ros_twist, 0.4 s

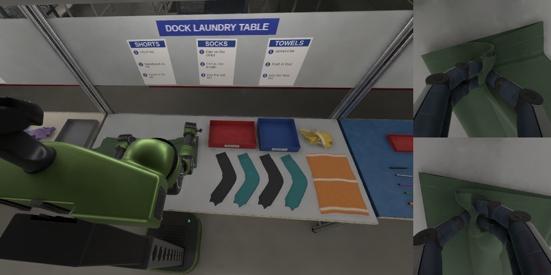R 625 -179 40, -16 -6 -99, -92 -34 17, 0, tips 0 -17 143, 12 -3 144, -12 -3 145. L 493 212 40, -22 8 -97, 92 -33 -24, 1, tips 0 11 145, 12 -7 147, -12 -7 147. Base. Camera -121 -406 1248, 55 9 -83, 8 -100 -5

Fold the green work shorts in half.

right_twist: {linear: {x: -0.052, y: -0.002, z: 0.074}, angular: {x: 0.00, y: 0.00, z: -0.02}}
right_gripper: {position: 0.000}
right_thumb: {thumb_x: 0.000, thumb_y: 0.000, thumb_z: 0.000}
right_index: {index_x: 0.000, index_y: 0.000, index_z: 0.000}
right_middle: {middle_x: 0.000, middle_y: 0.000, middle_z: 0.000}
left_twist: {linear: {x: -0.015, y: 0.000, z: 0.019}, angular: {x: 0.00, y: 0.00, z: 0.00}}
left_gripper: {position: 0.000}
left_thumb: {thumb_x: 0.000, thumb_y: 0.000, thumb_z: 0.000}
left_index: {index_x: 0.000, index_y: 0.000, index_z: 0.000}
left_middle: {middle_x: 0.000, middle_y: 0.000, middle_z: 0.000}
cmd_vel: {linear: {x: 0.000, y: 0.000}, angular: {z: 0.000}}
